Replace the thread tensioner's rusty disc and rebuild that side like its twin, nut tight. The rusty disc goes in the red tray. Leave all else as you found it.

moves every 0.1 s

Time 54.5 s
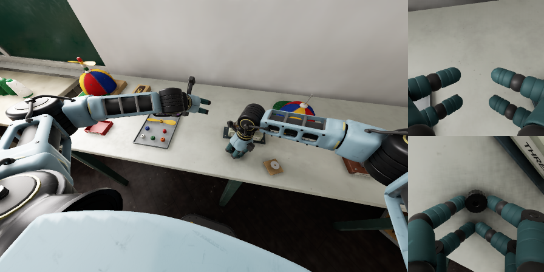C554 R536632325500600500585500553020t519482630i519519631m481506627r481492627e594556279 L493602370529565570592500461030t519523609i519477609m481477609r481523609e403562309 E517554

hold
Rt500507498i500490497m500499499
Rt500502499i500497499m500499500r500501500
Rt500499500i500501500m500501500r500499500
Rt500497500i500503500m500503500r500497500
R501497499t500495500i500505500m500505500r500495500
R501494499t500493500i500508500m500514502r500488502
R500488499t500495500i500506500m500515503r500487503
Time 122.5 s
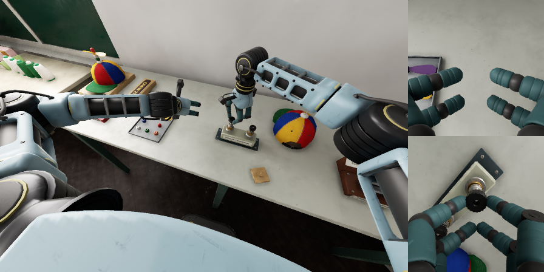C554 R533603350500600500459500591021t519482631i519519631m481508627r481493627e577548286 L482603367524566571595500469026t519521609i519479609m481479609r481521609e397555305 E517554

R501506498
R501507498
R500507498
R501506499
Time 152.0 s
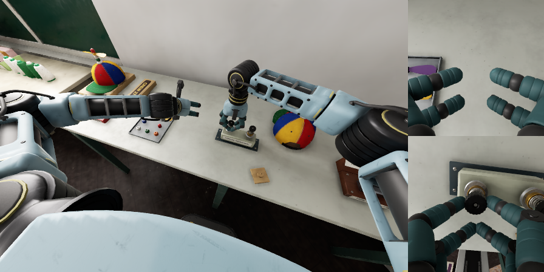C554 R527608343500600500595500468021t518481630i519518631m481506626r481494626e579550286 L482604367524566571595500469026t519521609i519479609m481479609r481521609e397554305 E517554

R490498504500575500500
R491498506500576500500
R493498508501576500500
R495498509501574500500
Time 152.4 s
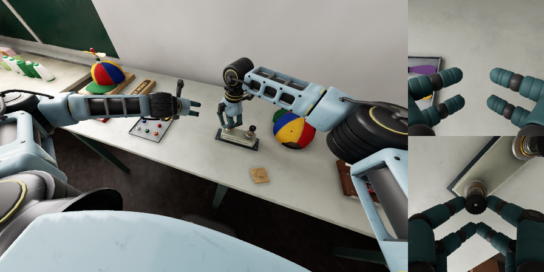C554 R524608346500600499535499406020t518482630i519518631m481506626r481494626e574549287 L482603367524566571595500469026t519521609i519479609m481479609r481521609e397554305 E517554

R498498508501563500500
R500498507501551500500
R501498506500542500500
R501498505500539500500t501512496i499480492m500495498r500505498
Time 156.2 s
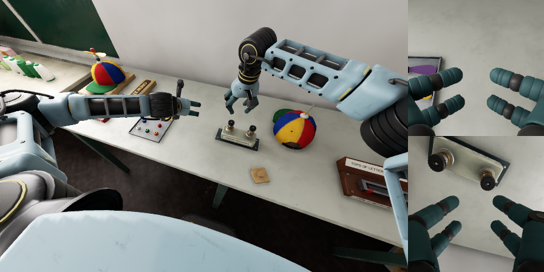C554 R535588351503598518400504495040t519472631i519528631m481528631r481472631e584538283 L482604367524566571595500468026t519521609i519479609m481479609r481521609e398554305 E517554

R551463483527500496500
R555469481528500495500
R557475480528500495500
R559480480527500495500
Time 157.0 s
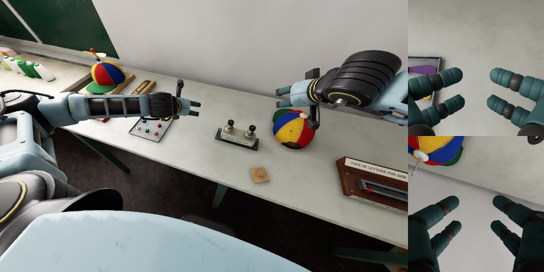C554 R571571341512570570401515501040t519472631i519528631m481528631r481472631e619537248 L482603368524566571595500468026t519521609i519479609m481479609r481521609e397554305 E517554

R520497493
R510498496503501499500
Re501496496
hold
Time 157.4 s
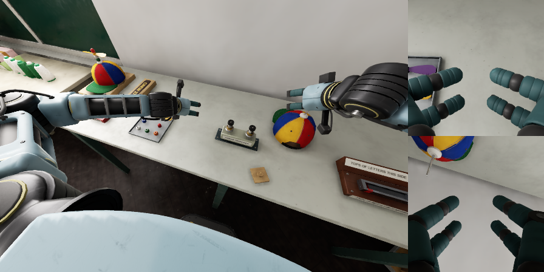C554 R577570340513566574401516502040t519472631i519528631m481528631r481472631e622539243 L482603368524566571595500469026t519521609i519479609m481479609r481521609e397554305 E517554

R500499499500500500500
hold
hold
hold
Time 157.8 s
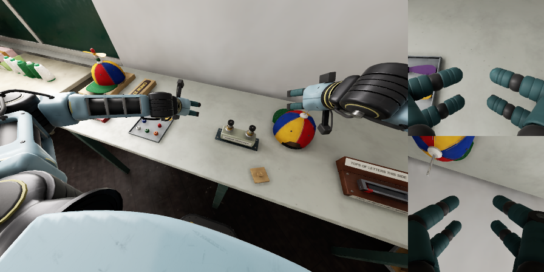C554 R577570340513566574401516502040t519472631i519528631m481528631r481472631e622538242 L482603368524566571595500469026t519521609i519479609m481479609r481521609e397554305 E517554

hold
hold
hold
hold
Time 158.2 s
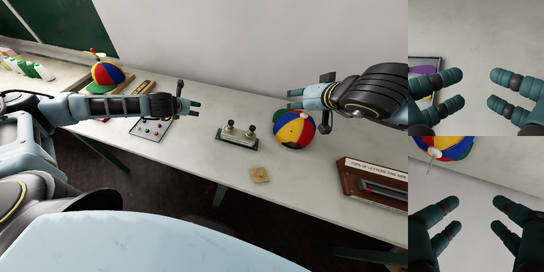C554 R577570340513566574401516502040t519472631i519528631m481528631r481472631e622538242 L482603368524566571595500469026t519521609i519479609m481479609r481521609e397554305 E517554

hold
hold
hold
hold
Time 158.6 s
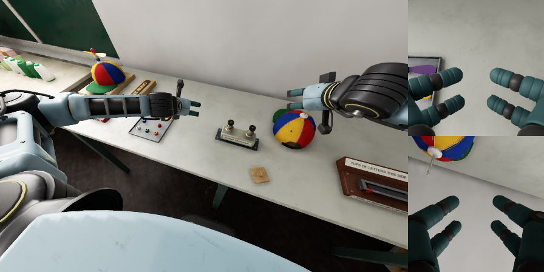C554 R577570340513566574401516502040t519472631i519528631m481528631r481472631e622538242 L482603368524566571595500469026t519521609i519479609m481479609r481521609e397554305 E517554

done
